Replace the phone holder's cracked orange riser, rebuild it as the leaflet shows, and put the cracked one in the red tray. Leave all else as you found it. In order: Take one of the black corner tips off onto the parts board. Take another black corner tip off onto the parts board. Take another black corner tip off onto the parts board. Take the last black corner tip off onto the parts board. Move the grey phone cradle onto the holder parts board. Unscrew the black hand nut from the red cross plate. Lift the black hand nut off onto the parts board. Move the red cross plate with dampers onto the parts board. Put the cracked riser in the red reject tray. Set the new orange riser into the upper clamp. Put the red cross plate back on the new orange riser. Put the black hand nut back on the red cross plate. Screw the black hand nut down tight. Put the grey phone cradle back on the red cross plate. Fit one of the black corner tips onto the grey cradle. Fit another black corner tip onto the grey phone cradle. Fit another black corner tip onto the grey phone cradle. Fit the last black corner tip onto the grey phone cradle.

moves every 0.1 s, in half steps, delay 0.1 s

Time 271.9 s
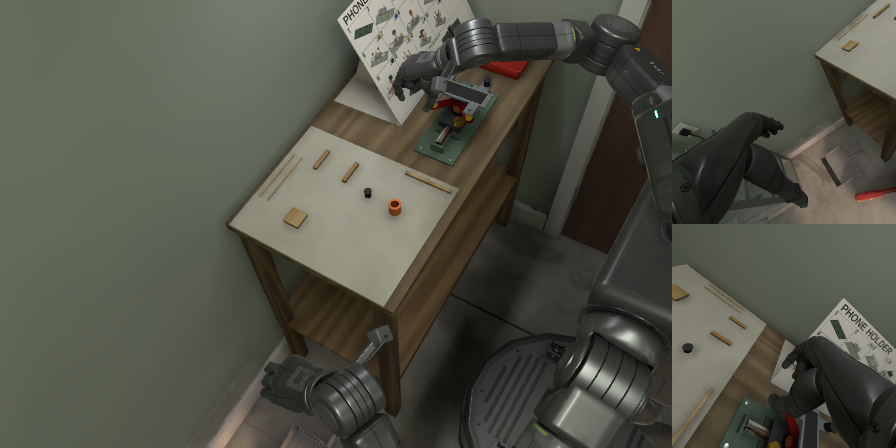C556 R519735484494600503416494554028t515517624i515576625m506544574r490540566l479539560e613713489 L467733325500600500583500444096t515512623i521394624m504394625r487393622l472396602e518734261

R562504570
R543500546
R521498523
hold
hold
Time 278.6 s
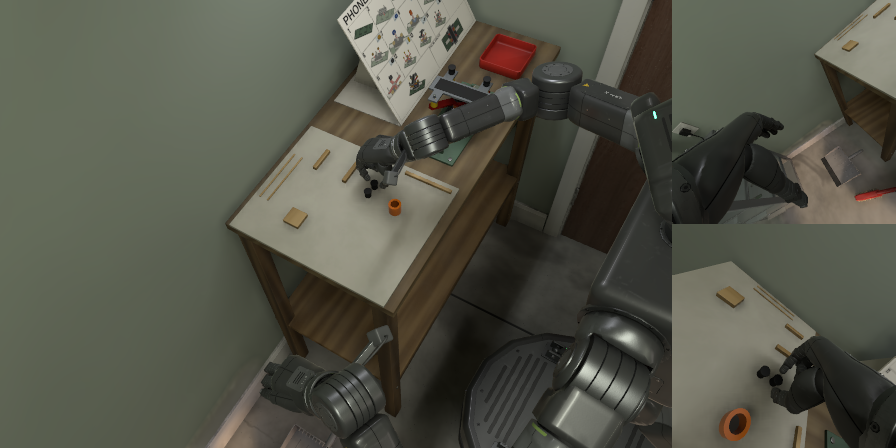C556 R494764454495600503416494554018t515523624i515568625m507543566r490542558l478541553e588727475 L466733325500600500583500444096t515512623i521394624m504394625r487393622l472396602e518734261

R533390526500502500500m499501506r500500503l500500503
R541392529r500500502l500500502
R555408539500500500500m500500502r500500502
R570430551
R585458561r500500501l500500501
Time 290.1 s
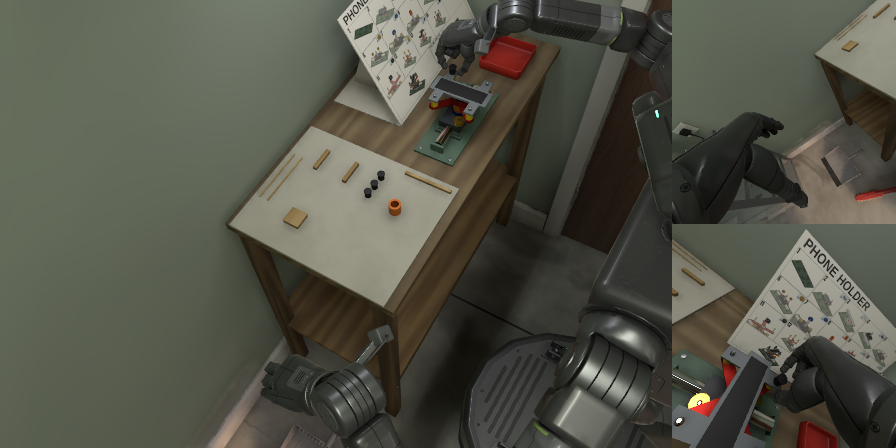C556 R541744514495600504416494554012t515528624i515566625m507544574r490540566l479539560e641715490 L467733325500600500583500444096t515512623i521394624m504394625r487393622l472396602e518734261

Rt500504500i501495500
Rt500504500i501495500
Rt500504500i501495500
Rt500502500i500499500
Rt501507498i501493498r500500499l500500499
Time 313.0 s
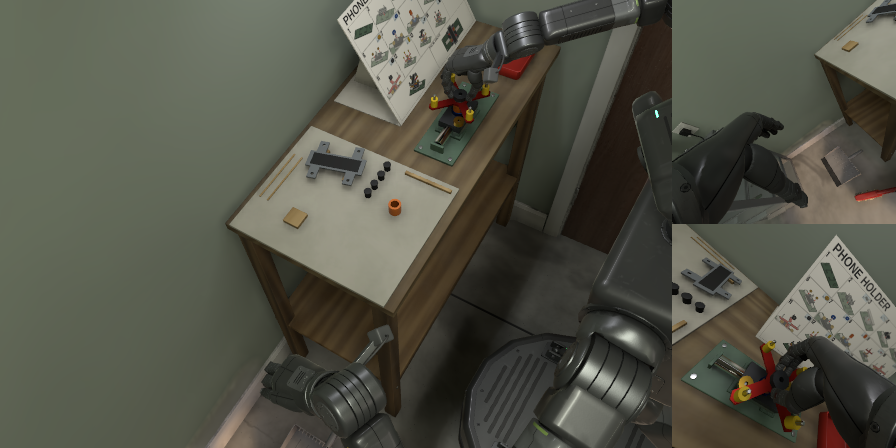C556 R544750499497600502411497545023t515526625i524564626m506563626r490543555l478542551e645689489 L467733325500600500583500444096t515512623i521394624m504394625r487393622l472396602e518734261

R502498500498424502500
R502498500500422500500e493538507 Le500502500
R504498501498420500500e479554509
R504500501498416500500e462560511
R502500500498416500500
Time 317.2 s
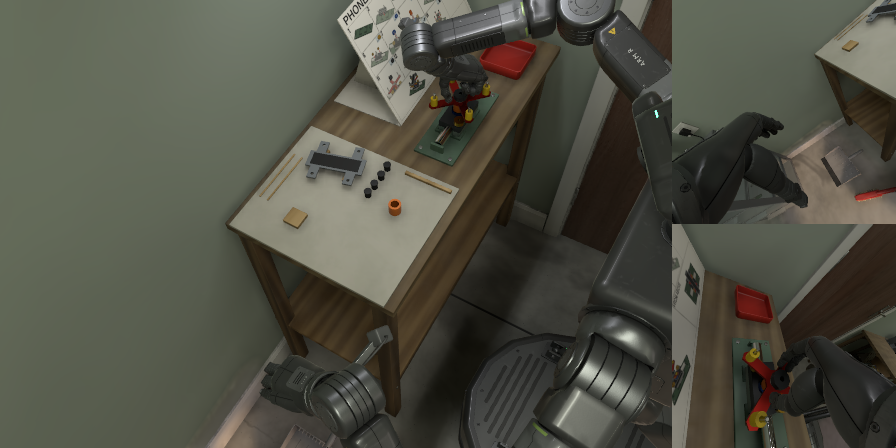C556 R544749499504600502593496537039t515519625i524574626m506574625r490540566l479539560e594684479 L467733325500600500583500444096t515512623i521394624m504394625r487393622l472396602e518735261

R504500501500480500500t500513500i500490500m500488500
R502500500500456500500t500505500i499492500m500490500
R502500500500420500500t500502499i499497499m500499499
R504500501500392500500t500508497i499494498m500498498r500500499l500500499e570468521
R502500500498374500500t501516495i499492497m500495497r500500497l500500497
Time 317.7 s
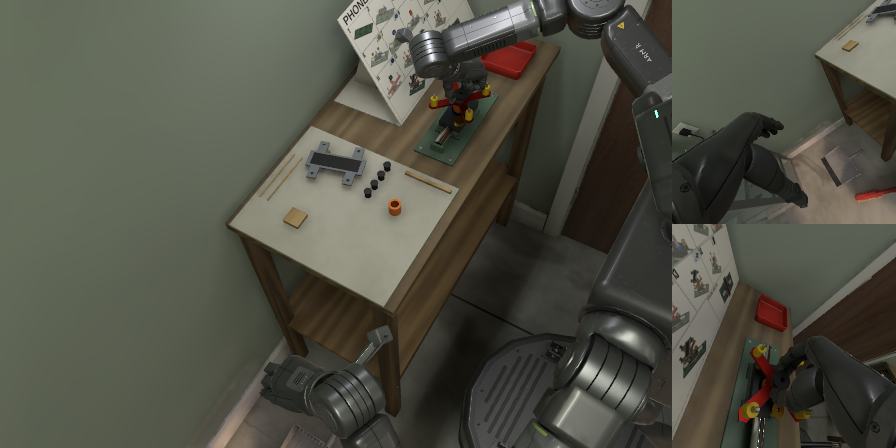C556 R544749499503600503573496568025t515525625i524564626m506566626r490540566l479539560e598682481 L467733325500600500583500443096t515512623i521394624m504394625r487393622l472396602e518735261

R504498501498370500500t501520494i499491497m500493497l501500497
R504498501500368500500r500500497l501501497e626516536
R504498501500370502500t501518495r500500497l501501498
R504498501500374502500m500493498r500500497l500500498
R504498501500376502500t500518495r500500497l500500498
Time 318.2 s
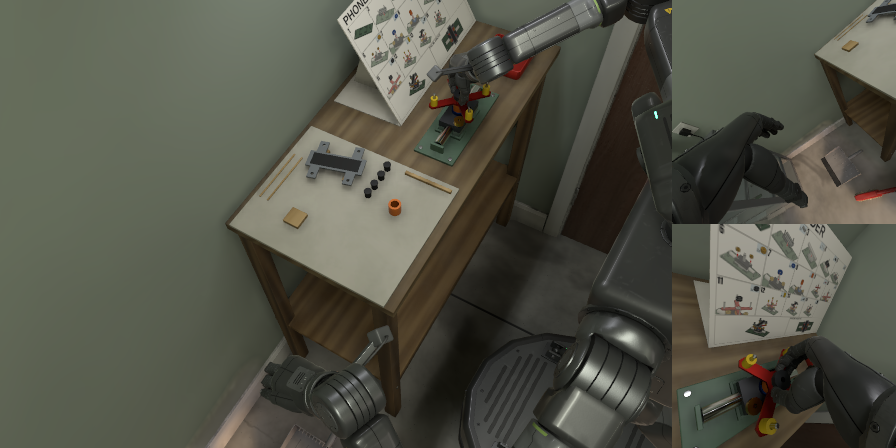C556 R544750499500600503473497596023t515527624i524564625m506566625r490540561l479540555e624681488 L467733325500600500583500443096t515512623i521394624m504394625r487393622l472396602e518735261

R504498502500390502500e598532502
R504498502500402502500r500501497l500501498
R504498502500414500500
R501498504500420500500
R501498504498422502500r500501499l500501498
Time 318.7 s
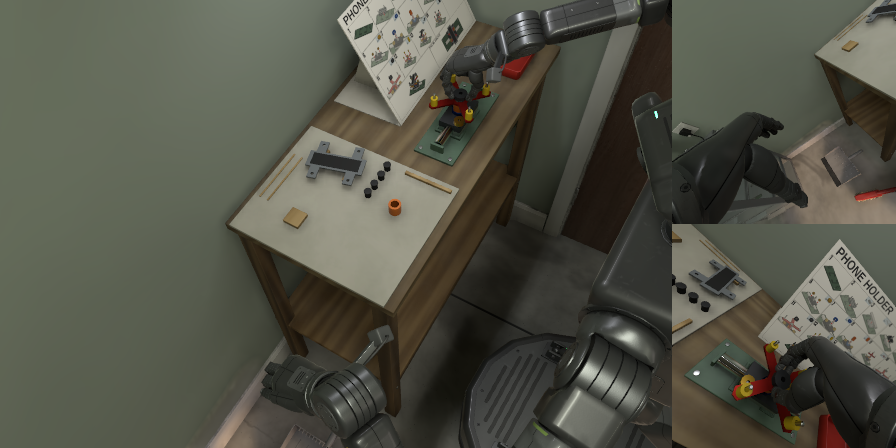C556 R545750498498600502409497542023t515527624i524564625m506566625r490541557l478541553e645689489 L467733325500600500583500444096t515512623i521394624m504394625r487393622l472396602e518735261

R501498504498424502500e505532507
R499498504498422502500e491546509 Le500498500
R499498504498416500500r499501499e470554510
R499498504498412500500e456558511
R499498504498418502500
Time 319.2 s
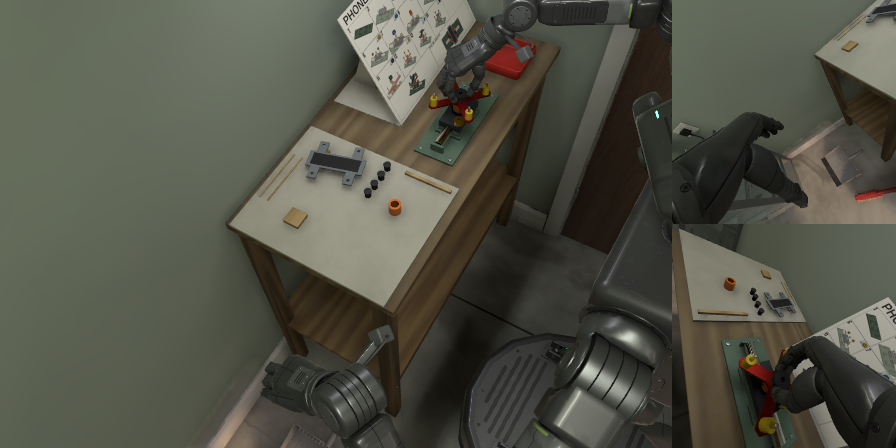C556 R545749499497600500403497475023t515527624i524564625m506566625r490542556l478542551e645697490 L467733325500600500583500444096t515512623i521394624m504394625r487393622l472396602e518735261

R500500502496430501500e443536507
R500498502496450499500
R500500500
hold
hold
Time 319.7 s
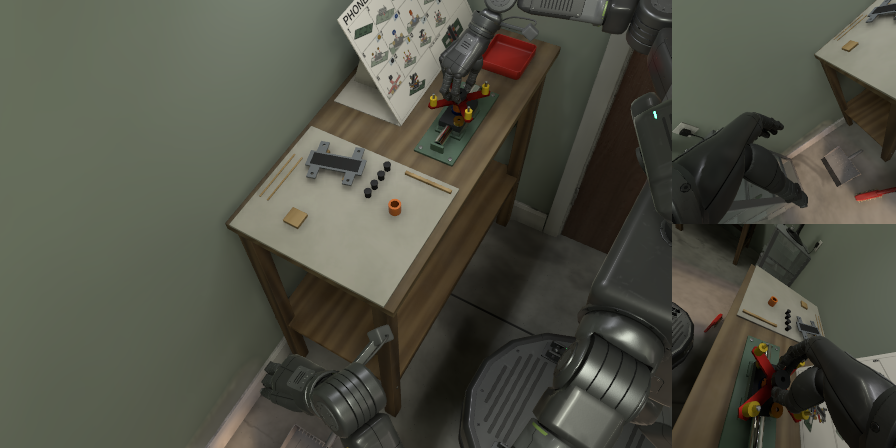C556 R545749499497600498422496437023t515527624i524564625m506566625r490542556l478542551e635704492 L467733325500600500583500443096t515512623i521394624m504394625r487393622l472396602e518735261

R500500500500500500500t500513497i499493499m500494498
R500500500500502500500t500504499i500498499m500498499
R500498500500520500500t500499500i500501500m500501500
R500498500498542500500t500499500i500502500
R502498500500566500500t500499500i500502500m500502500
R502498500500580500500t500499500i500502500m500503500
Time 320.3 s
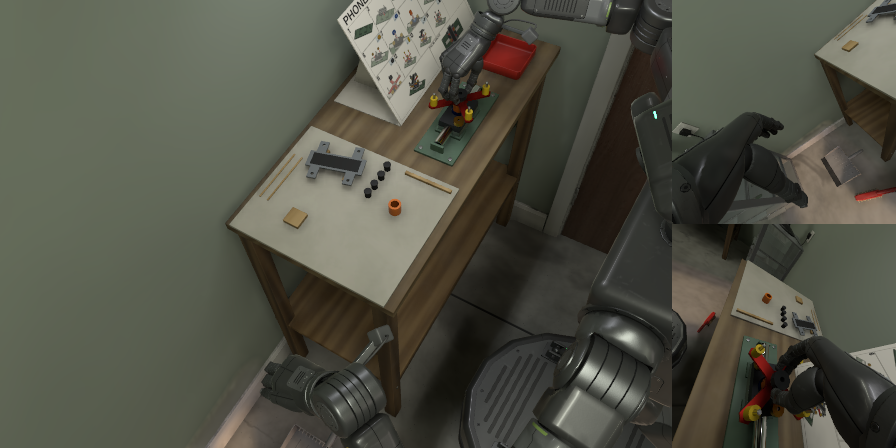C556 R545749499497600498415496447026t515525624i525565626m506567625r490542556l478542551e638704491 L467733325500600500583500444096t515512623i521394624m504394625r487393622l472396602e518735261

R502496498500586500500t500495500i499507500m500506500r500499501l500499501
R500498498500588502500i499509500r500497503e539482493
R500496498500586502500i499506500r500499506l501498505
R500498500500586502500i500501500r500499505l501499504
R500498500500590500500l501498504
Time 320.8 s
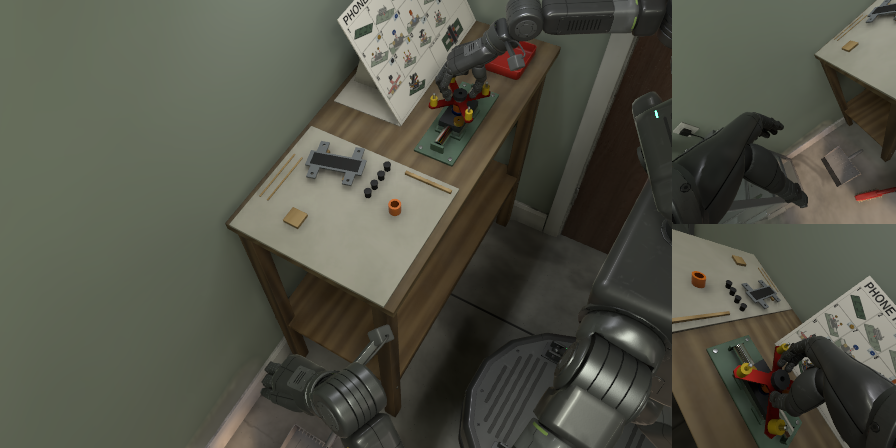C556 R545749499496600501401496514039t515520624i524575626m507574625r490540559l478540553e648701490 L467733325500600500583500444096t515512623i521394624m504394625r487393622l472396602e518734261

R498498500500598500500r500500502l501499503
R498498500500606500500r500500502
R498498502500618500500r500500502l500500502
R500498502500628500500r500500502
R500498502500632498500r500500502l500500501e372492496
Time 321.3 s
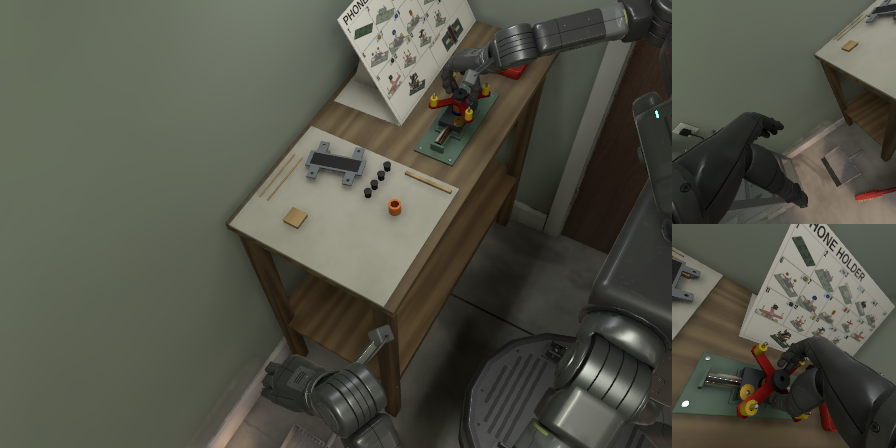C556 R545749499498600502444497583039t515520624i524574626m507574625r490540564l479539558e638700491 L467733325500600500583500444096t515512623i521394624m504394625r487393622l472396602e518735261

R500500500500632498500e367484485
R500500498501632496500l500501501e368458473
R502500498501632496500e378438462
R504498501501632496500e385428451
R504496501500620498500e406436450
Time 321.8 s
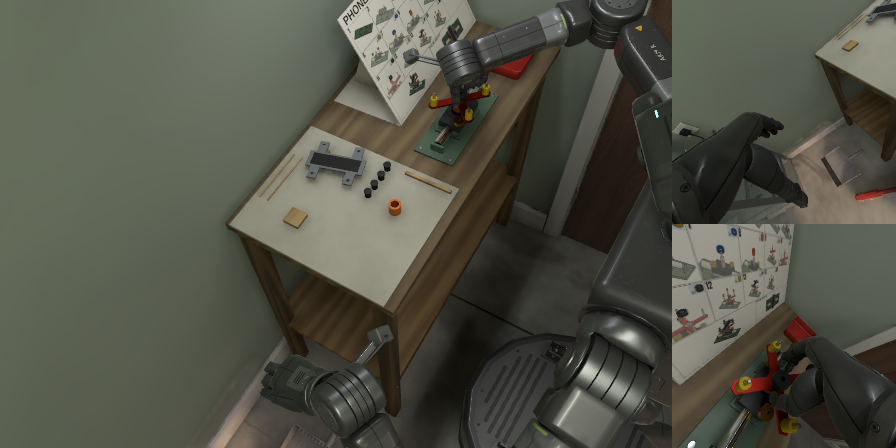C556 R544750499501600503548497588039t515520624i524574626m507574625r490540566l478539560e609693487 L467733325500600500583500444096t515512623i521394624m504394625r487393622l472396602e518735261

R502492500500592500500e431458459
R502494500500560500500e459484475
R504496501498528500500
R504500501
hold
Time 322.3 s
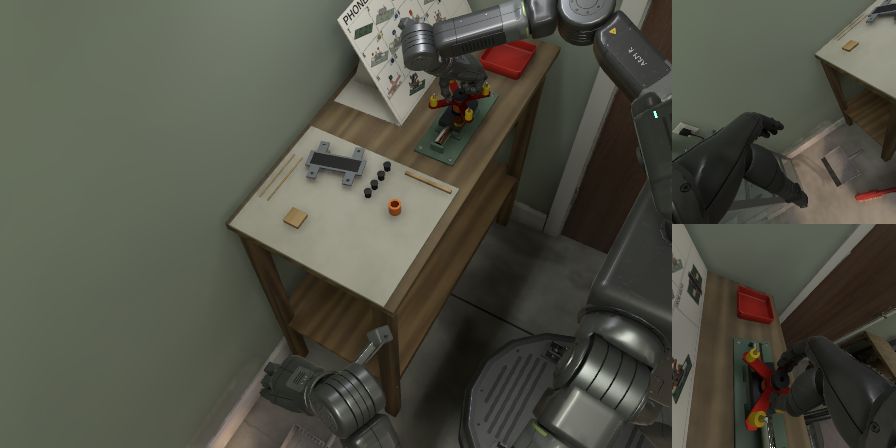C556 R544749499504600502593496537039t515520624i524574626m507574625r490540566l478539560e594684479 L467733325500600500583500444096t515512623i521394624m504394625r487393622l472396602e518735261

R502498500500500500500
hold
Rt500502500i500497500m500498500
R502498500t500508500i500491500m500492500
R502498500500496500500t500512500i500488500m500488500
R502498500500482500500t500510500i500493500m500495500
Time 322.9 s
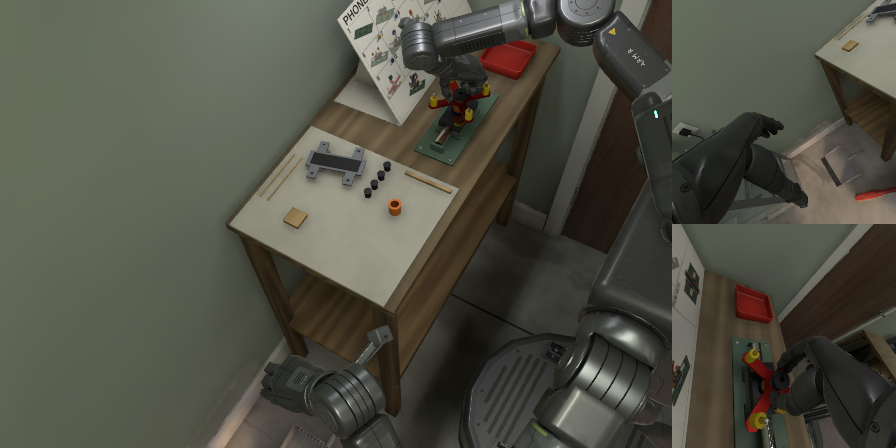C556 R545749499504600501593496537033t515523624i524570626m507571625r490540566l478539560e594685479 L467733325500600500583500444096t515512623i521394624m504394625r487393622l472396602e518735261

R502498500500460500500t500502499i499497499
R502500500500424502500t501508497i498495498m500496497r500501499l501500499
R504500501500394502500t500514495i498492497m499492496r500500497l501500497e566474522
R504498501500374500500t499512497i499493498m499493498
R504496499500368500500t499514496r500500497l501500497e603480527
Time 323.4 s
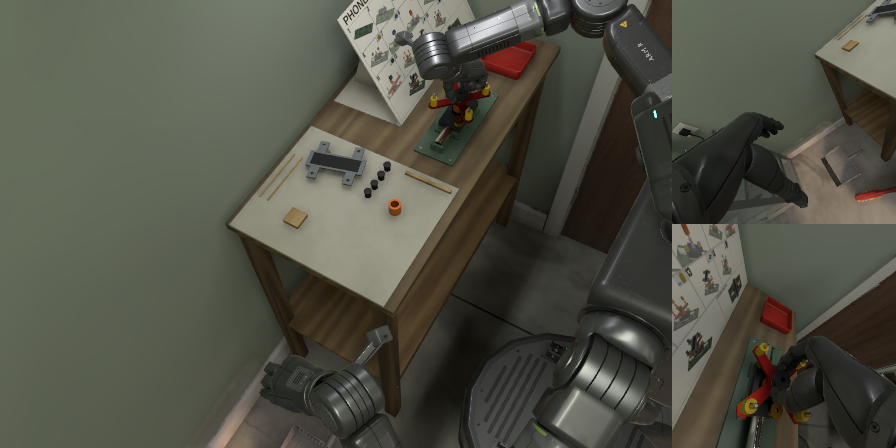C556 R544750499502600503567496574023t516527624i523564625m506566625r490540565l479539558e602681482 L466733325501600500582500443096t515512623i521394624m504394625r487393622l472396602e518735261

R504498499500368500500t499515496i499493498m500493498r500500497e621504532
R504498499500370500500t499516495r500500497l500500498
R504498501500372500500r500500497l500500498
R504498501500374502500t499516496r500501497l500500498
R506498503500386502500
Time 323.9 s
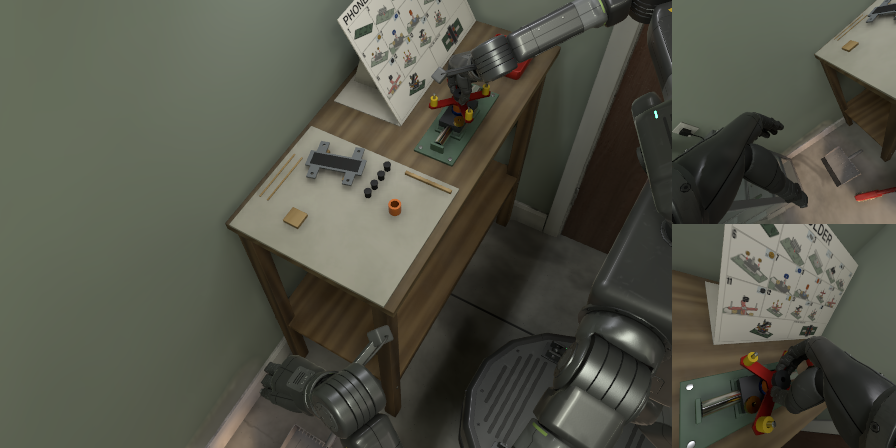C556 R544750499500600503466497594022t516528624i523564625m506566625r490540560l479540555e629683489 L467733325500600500583500444096t515512623i521394624m504394625r487393622l472396602e518735261

R504498502500402502500t498515496i499492498m500492497r500501498l500501498
R504498502500414502500
R503498504498418502500e535514496
R503498504498422502500r500501499l500501499
R501498506500424502500e503530504 Le500500500
